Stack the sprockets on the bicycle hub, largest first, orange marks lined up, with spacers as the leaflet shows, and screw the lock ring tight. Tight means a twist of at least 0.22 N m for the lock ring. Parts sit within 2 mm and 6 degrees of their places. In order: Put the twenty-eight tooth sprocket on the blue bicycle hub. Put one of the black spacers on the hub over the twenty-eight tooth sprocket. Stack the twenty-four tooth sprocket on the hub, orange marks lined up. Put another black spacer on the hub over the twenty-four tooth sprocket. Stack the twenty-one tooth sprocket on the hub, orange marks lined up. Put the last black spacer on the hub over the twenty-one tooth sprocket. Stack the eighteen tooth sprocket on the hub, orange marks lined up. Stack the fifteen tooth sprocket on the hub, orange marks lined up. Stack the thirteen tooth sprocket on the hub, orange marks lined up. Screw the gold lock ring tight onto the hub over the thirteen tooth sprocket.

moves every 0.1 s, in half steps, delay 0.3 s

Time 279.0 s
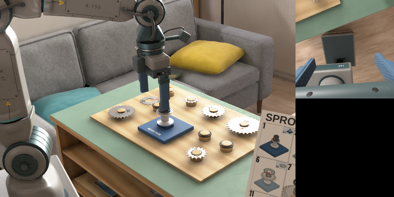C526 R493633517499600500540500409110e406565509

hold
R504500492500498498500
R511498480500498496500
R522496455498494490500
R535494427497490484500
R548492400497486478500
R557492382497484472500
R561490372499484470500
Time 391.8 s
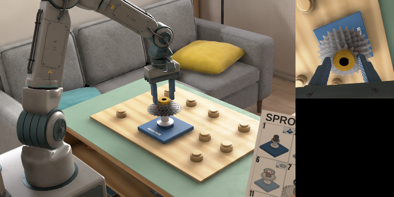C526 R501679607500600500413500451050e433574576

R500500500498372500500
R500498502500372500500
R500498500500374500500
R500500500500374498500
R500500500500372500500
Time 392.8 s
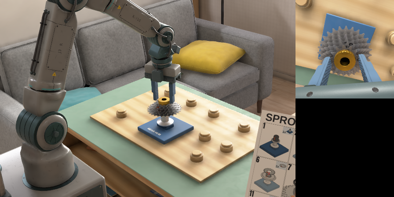C526 R501679608500600500592501460050e440572567

R500500500498372500500
R500500500500372500500
R500500500500372500500
R500500500500378500500
R500498500500410500500
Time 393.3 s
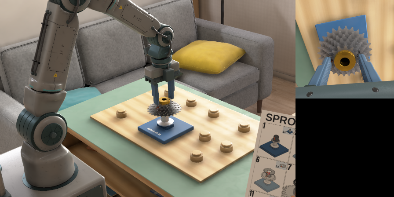C526 R501679608500600499577500564050e441572565

R500500500500448500460
R500500500500478500460
R500500500500492500460
hold
R500500500500504500500
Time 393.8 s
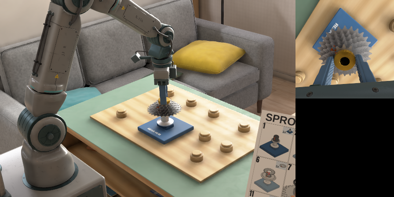C526 R501679607500600500510500599039e443572562

R500500500500526500500
R500502500500554500500
R500502500500584500500
R500502500500606500500
R500502500500618500500
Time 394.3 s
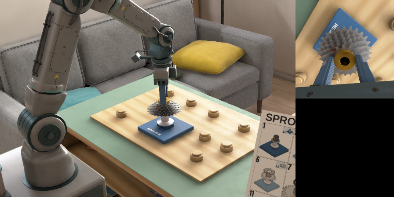C526 R501679607500600500519500598039e443572562

R500502500500620500500
R500502500502620500500
R500502500502620500500
R500502500502620500500
R500502500500620500500
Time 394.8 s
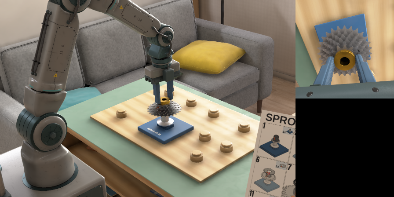C526 R501679607500600499590500543039e442572564

R500502500500620502500
R500502500500620502500
R500502500502620502500
R500502500502620500500e487502520
R500502500502622500500
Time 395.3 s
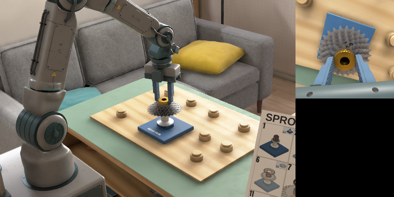C526 R501679607500600500583500444039e439572567

R500502500502622500500
R500502500502620500500
R500502500502620500500
R500502500504620500500
R500502500504620500500
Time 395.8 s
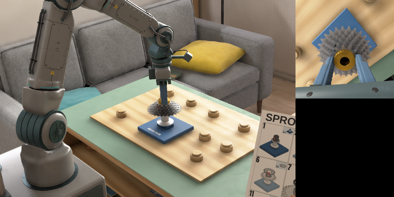C526 R501679607500600499493499400039e436573572

R500502500502620500500
R500502500500618498500
R500502500500610498500
R500502500500598498500
R500502500500582498500
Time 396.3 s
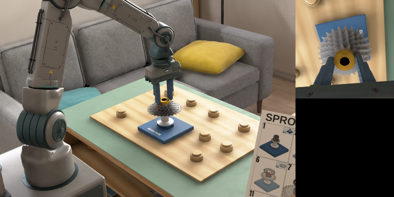C526 R501679607499600500411499455039e434574576

R500502500500566498500
R500502498500554498500
R500502498500544498500e489506516
R500502498500536500500
R500502500500528500500
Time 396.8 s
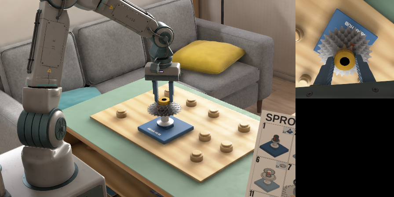C526 R501679608500600500404500527039e431575580

R500502500500518500500
hold
hold
R500502500500500500523
hold
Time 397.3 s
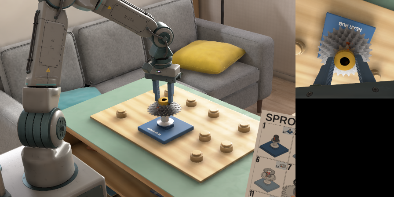C526 R501679608500600500413500549039e430576583

hold
hold
R500498498
R500490500
R498478500
R496454498
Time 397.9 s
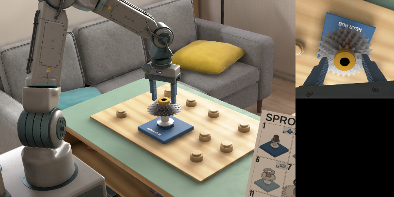C526 R501679608500600500413500549062e430576583

R492434494500500500515
R484412487
R475402481500500500503
R471408477
R471426477
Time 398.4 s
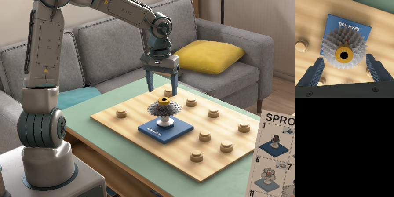C526 R500669607500600500413500549077e427573578

R479450483
R484470489
R492486494
hold
hold
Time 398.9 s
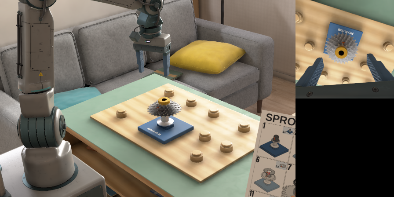C526 R494651602500600501413500549080e421567559

hold
hold
hold
hold
hold
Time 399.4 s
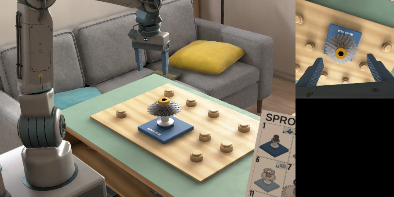C526 R493649601500600500413500549080e421567557

hold
hold
hold
hold
hold
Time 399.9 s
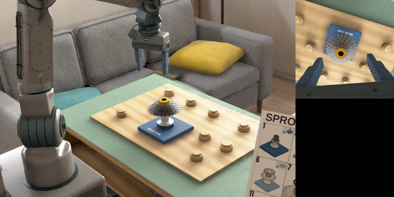C526 R493649601500600500413500549080e421567557

done
